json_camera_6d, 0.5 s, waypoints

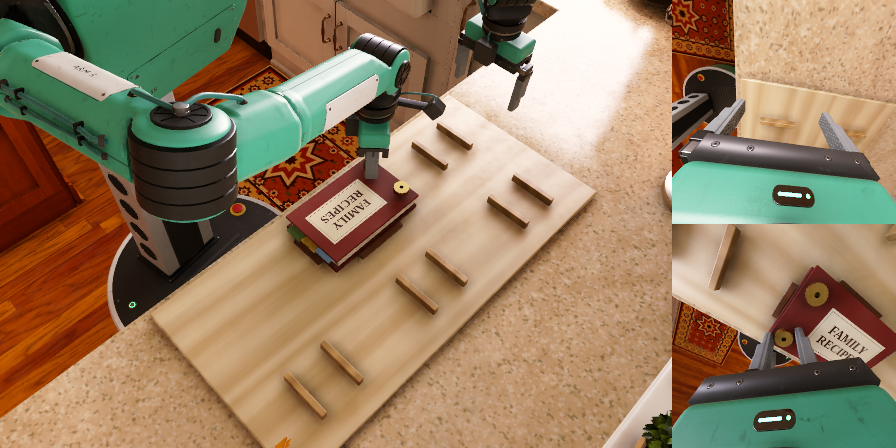R 60 -104 1023, 0 59 81, -4 81 -59, 32. L 270 -247 1081, 0 58 81, 69 59 -43, 110. Base. Camera 1751, 0 -58 -82
{"right": {"position": [0.060, -0.104, 1.023], "rotation": [0.999, 0.031, -0.027, -0.041, 0.808, -0.587], "gripper": 0.032}, "left": {"position": [0.270, -0.247, 1.081], "rotation": [0.725, -0.561, 0.400, 0.689, 0.587, -0.425], "gripper": 0.110}, "base": [0.000, 0.000, 0.000]}

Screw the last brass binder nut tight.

{"right": {"position": [0.060, -0.104, 1.023], "rotation": [0.999, 0.033, -0.028, -0.043, 0.808, -0.588], "gripper": 0.001}, "left": {"position": [0.270, -0.246, 1.081], "rotation": [0.724, -0.563, 0.399, 0.690, 0.587, -0.423], "gripper": 0.110}, "base": [0.000, 0.000, 0.000]}
